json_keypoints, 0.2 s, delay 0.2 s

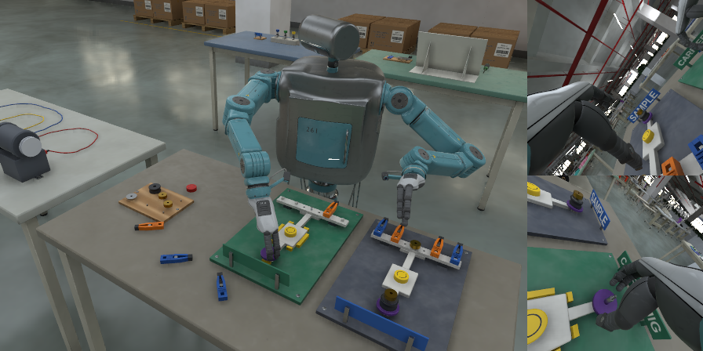R 704 -35 55, -7 6 -100, 90 43 -4, 56, tips 15 10 124, 25 81 126, 6 81 125. L 571 290 131, 70 8 -71, -71 19 -68, 96, tips 15 12 123, 21 -106 124, 4 -106 125. Base. Camera 1479 175 748, -82 -25 -51, -30 95 2
{"right": {"points": [713.3, -42.6, 174.3, 670.2, -51.3, 56.4, 738.6, -18.8, 53.4], "thumb": [14.8, 10.0, 124.2], "index": [24.7, 80.8, 125.5], "middle": [6.1, 80.8, 124.7]}, "left": {"points": [486.5, 280.7, 216.0, 529.7, 301.1, 91.5, 611.8, 279.5, 170.6], "thumb": [15.2, 12.0, 123.1], "index": [21.2, -105.7, 124.2], "middle": [4.1, -106.2, 125.3]}, "base": [0.0, 0.0, 0.000]}

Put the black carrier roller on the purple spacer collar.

{"right": {"points": [689.1, -110.9, 224.7, 642.1, -101.7, 107.7, 719.6, -84.3, 105.0], "thumb": [14.9, 9.1, 124.2], "index": [24.3, 84.0, 125.4], "middle": [6.1, 83.9, 124.8]}, "left": {"points": [486.4, 280.6, 216.2, 529.6, 301.1, 91.8, 611.7, 279.5, 170.8], "index": [21.2, -105.6, 124.3], "middle": [4.1, -106.1, 125.3]}}
